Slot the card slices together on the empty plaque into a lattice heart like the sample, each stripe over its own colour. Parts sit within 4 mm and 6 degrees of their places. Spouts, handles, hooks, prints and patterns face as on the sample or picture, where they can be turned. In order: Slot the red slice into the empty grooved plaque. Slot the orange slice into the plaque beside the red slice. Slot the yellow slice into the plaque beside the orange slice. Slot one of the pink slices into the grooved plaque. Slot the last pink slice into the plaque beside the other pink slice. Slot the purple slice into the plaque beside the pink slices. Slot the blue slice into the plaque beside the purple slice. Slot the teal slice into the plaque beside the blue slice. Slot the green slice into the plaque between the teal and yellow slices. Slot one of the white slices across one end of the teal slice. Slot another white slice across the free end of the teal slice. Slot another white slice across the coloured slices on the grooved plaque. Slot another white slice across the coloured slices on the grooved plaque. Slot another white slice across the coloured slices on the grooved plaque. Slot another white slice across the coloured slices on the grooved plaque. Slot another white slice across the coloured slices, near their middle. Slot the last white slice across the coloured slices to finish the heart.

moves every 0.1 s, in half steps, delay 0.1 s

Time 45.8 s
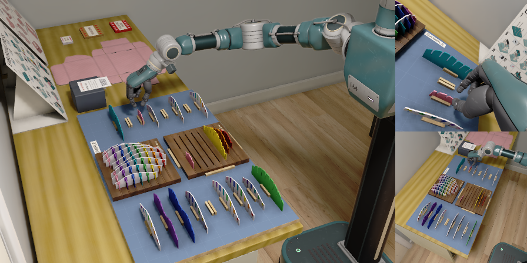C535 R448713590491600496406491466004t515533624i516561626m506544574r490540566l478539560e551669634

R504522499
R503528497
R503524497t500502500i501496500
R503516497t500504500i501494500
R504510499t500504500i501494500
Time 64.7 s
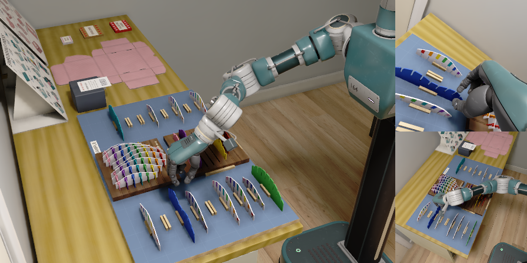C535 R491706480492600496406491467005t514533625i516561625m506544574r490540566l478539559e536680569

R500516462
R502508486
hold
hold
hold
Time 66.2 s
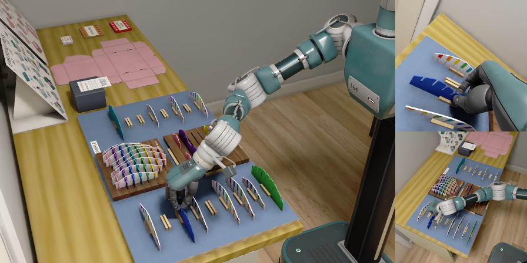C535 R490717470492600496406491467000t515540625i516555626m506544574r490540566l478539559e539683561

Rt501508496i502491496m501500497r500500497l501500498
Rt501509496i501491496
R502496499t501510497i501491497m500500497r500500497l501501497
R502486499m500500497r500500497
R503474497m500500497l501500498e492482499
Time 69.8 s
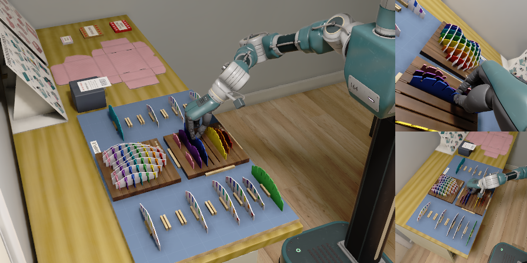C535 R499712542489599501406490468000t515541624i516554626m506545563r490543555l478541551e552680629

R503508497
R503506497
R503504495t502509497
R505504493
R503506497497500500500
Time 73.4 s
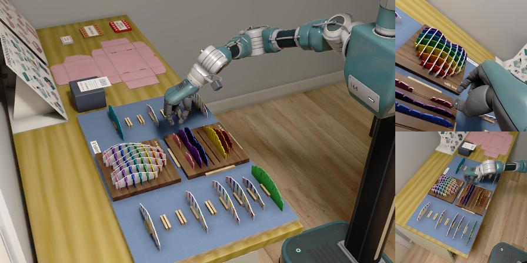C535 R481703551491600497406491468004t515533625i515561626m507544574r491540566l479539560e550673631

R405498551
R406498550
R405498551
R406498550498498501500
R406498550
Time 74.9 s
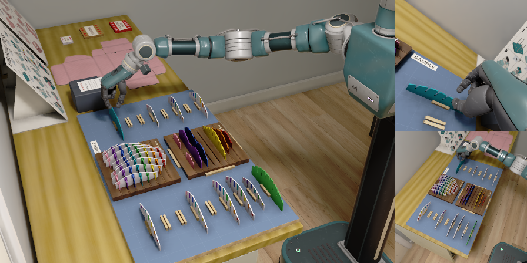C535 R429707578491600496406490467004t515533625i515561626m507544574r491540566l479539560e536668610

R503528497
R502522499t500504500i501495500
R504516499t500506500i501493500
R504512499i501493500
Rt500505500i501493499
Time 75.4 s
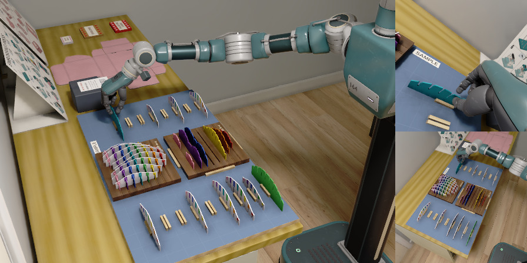C535 R429713578491600496406490467000t515536625i516557626m507544574r491540566l479539560e536670608

Rt500505500
R504498499t500504498i501494498
Rt501508497i502490497m500500497r500500498l501501498
Rt501509496i502490496r500500497l501500497
Ri501490497m500500497
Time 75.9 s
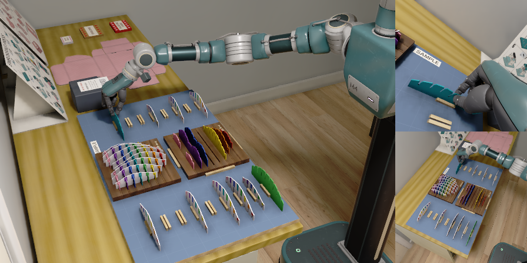C535 R429714578491600496406490467000t515539624i517552626m507544573r491540565l479539559e536670608

Rm500500497r500500497l501500497
Rm500500497r500500497
Rm500500497l500500497
R507496499m500500497r499500497
hold
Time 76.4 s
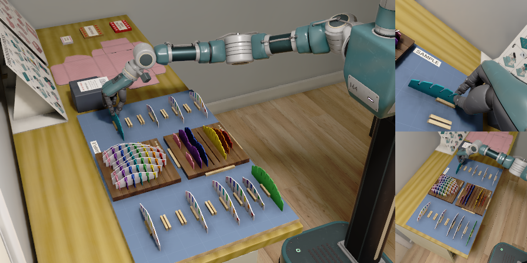C535 R429714578491600496406490467000t515540624i517552626m507544568r491540561l480539555e536670608

R504498499m500500497r500501497l500501498
hold
hold
Rm500501498r499501499l500501499
R504496499
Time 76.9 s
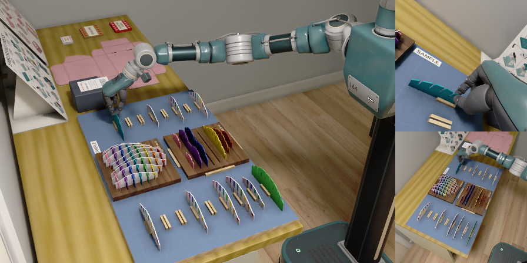C535 R429714578491600496406490467000t515540624i517552626m507544564r491541557l479540552e536670609

R504488499
R504476499r500501499l500501499
R504456499
R506440498e493472508
R516428495
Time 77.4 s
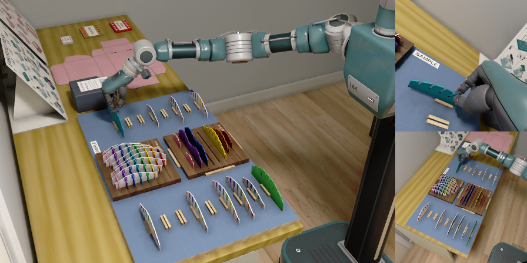C535 R429709578491600496406490467000t515540624i517552626m507545563r490542556l478541551e536669610

R531426488
R557432475
R580444462503500500500
R596464456
R600484453
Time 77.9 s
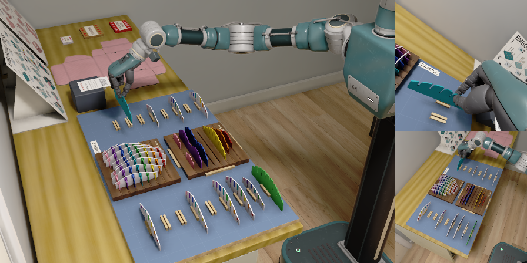C535 R440693574490599497406490467000t515540624i517552626m507545563r490542556l478542551e539665620

R602496451
R602500451502500499500
R603500453
R603500453
R602500451502500499500
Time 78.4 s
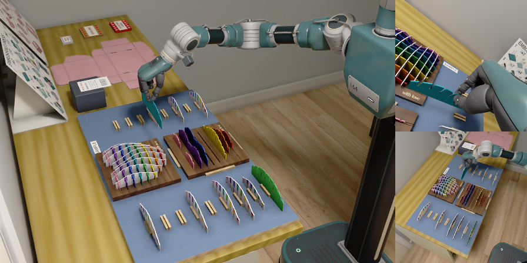C535 R465691562490600499406490467000t515540624i517552626m507545563r490542556l478542551e547667631

R602502451e510498512
R602502451503498500500
R602502451
R595514455
R582530462502500499500
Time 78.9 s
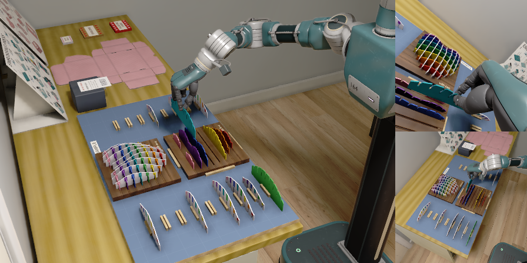C535 R492691550489599500406490466000t515540624i517552626m507545563r490542556l478542551e550668633

R558554474t502509497r500501500
R533570484
R515564493
R506546498
R502524499
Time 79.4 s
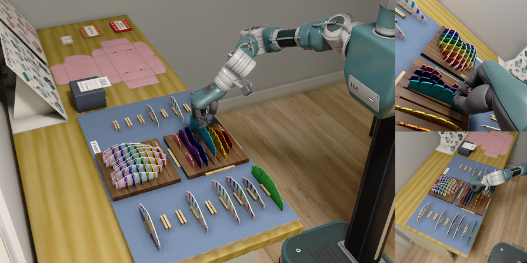C535 R504704544490600501406491466000t515540624i517552626m507545563r490543556l478542551e552674632

R502508499
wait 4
R502500499
hold
R502500499
hold
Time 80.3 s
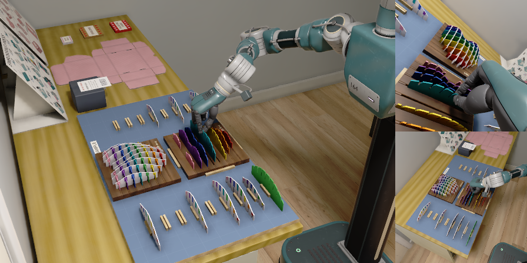C535 R504708544490600501406491466000t515540624i517552626m507545563r490543556l478542551e552675633

R502498499
hold
R502500499498502501500
R500504497497504503500
R502506499497504503500
R502506499
R502508499
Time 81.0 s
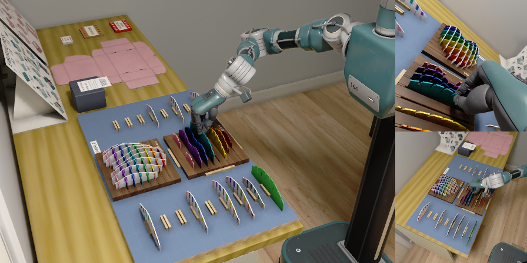C535 R504709544489599499406489468000t515540624i517552626m507545563r490543556l478542551e553676633

R502510499
R503510497
R503508497
R505506496
R505504493
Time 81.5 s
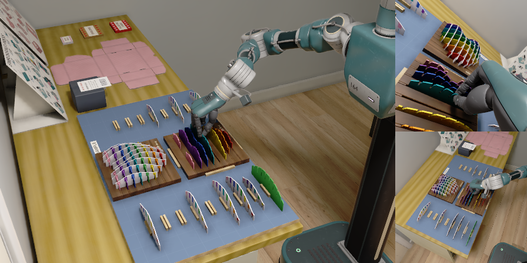C535 R504711544489599499406489468000t515540624i517552626m507545563r490543556l478542551e553677633

R505502493499500498500
R503504497496500498500
R501506502494500499500
R503506503496500498500
R501504502496500498500
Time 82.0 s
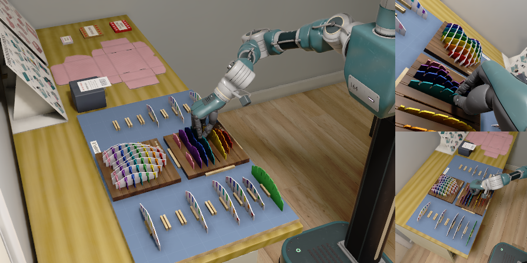C535 R504712544490599496406489469000t515540624i517552626m507545563r490543556l478542551e554677633

hold
hold
Rt502508498i501493498
Rt501503499i501497499
Rt500499500i500501500
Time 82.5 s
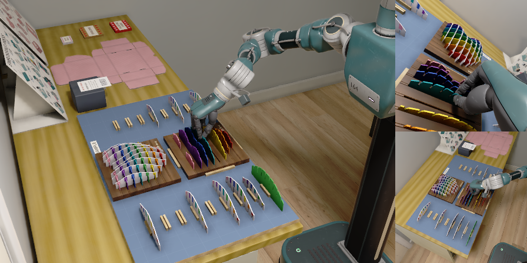C535 R504713544491599495406490469000t515540624i517552626m507545563r490543556l478542551e555677634

Rt500499500
Rt500499499i499503500
Rt500499499i499504500
Rt501497500i499508501m500500501
Rt501494500i499513499m500499505r500498504l500499501
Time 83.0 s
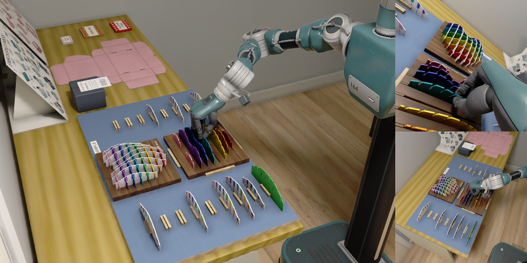C535 R504713544491599495406490469000t514536624i517551625m507545563r490543556l478542551e555677634

Ri498514499m500498507r500499504l501498505
Rt500498500i499506499m500498508r500500505l500498504
Rt500501500i500501500m500498504r500499505
Rm500500502r500499505l501498503
R504496499m500501502r500498503l501499503
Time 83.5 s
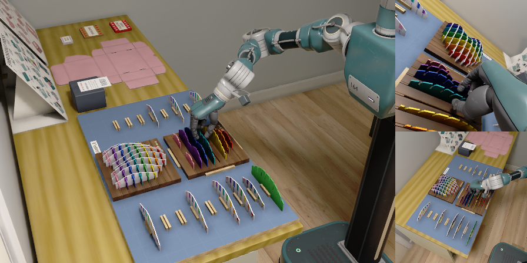C535 R504713544491599495406490469005t515532624i515562625m507542571r490541563l478539555e555677634

R504486499r500500502
R504472499
R505460496m499500501r500500501l500500501e489482499
R509456492
R525466477m500500501l500501501
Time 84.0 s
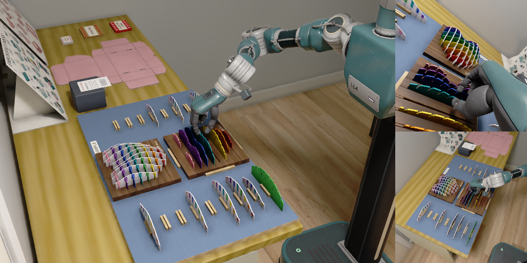C535 R504707544491599495406490469005t515532624i516561625m506543573r490540566l479538558e554675634

R543486458l500501501
R559496440502498499500
R572500430
R578498424
R578500424e472534414
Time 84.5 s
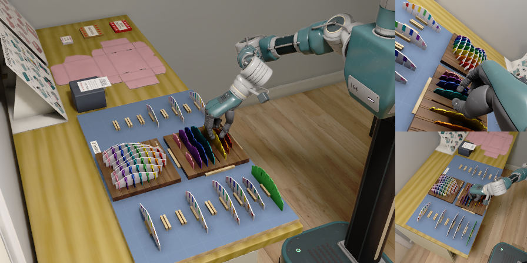C535 R518704531491600495406490468005t515532624i516561625m507543574r490540566l479539559e548680623

R578498424
R578500424
R578500424502498499500
R575500424
R575500427e494516397
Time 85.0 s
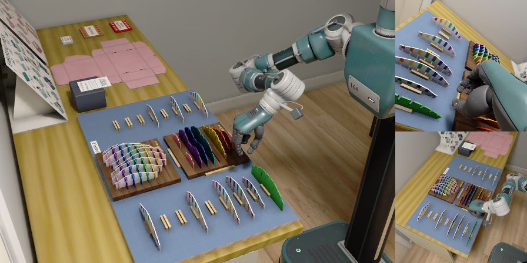C535 R537704511492600496406491467005t515532624i516561625m507543574r490540566l479539559e542689598

R570504431500498500500e479476407
R554506446e472456433
R535508467e479462458
R520506484e491480479
R508502494500500500500
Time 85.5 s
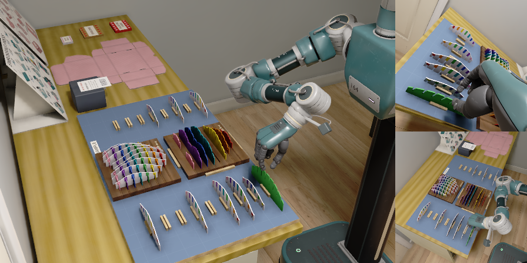C535 R551705498491600496406491467005t515532624i516561625m507543574r490540566l479539559e538685577

R503500497
hold
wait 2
R503512500
R503524500
R503530500
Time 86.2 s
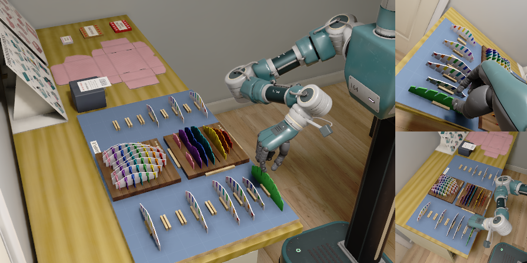C535 R551707498491600496406491466005t515532624i516561625m507543574r490540566l479539559e538685576

R502526499t500502500i500498500
R502520499t500504500i500496500
R502514499i500496500
Rt499504500i500495500
R502502499t500504500i501495500
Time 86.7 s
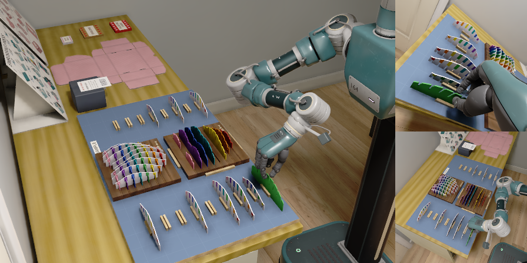C535 R551713498492600496406491466000t515536624i516557625m507543574r490540566l479539559e539687578

Rt500504500i501495500
Rt500504500i501495500
Rt500501500i500498500
Rt500504498i500495498m500500499r500500499
R503496500t501508497i501491496m500500497r500500497l501500497
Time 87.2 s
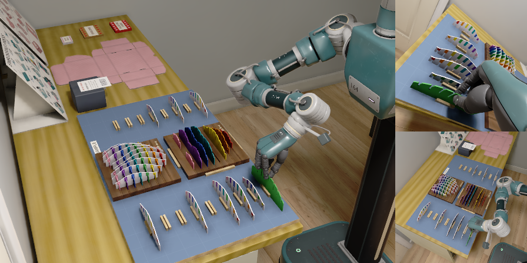C535 R551713498491600496406491467000t515539625i517553626m507543574r490540566l479539559e539688578

R503482500
R503462500t501509497m500500497r500500497
R497434505m500500497r500500497l501500498e474452493
R485414517m500500497r500500497l500500498e455406505
R467418539m500500497r500500497l500500498e451378542
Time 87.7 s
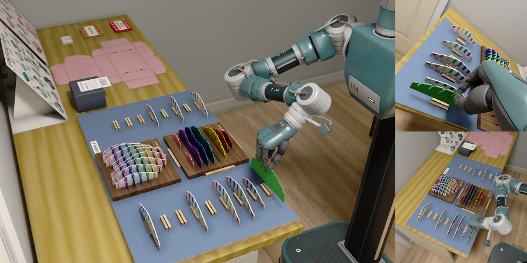C535 R550703499491600496406490466000t515540624i517552625m507543570r490540562l479539556e537683577

R451440560503500500500t501508498m500500497r500500497l500500498e464382583
R439468575e485402615
R435488578503500500500m500500497r500501498l500501498e505434627
R434498581e525466626
R432498581e538482626
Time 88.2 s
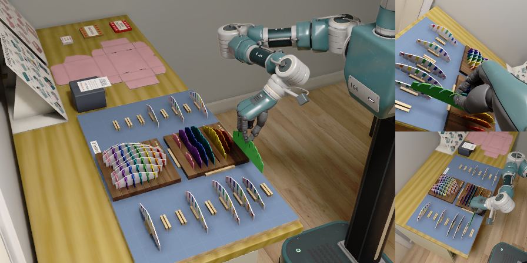C535 R536693516491600498406491466000t515540624i516553625m507543565r491540558l479540553e530657598

R432498581501500502500m500501498r499501499l500501499e547492619
R432500581e554498608
R433510580504500502500
R435524578m500501499r500501499l500501499
R445544565
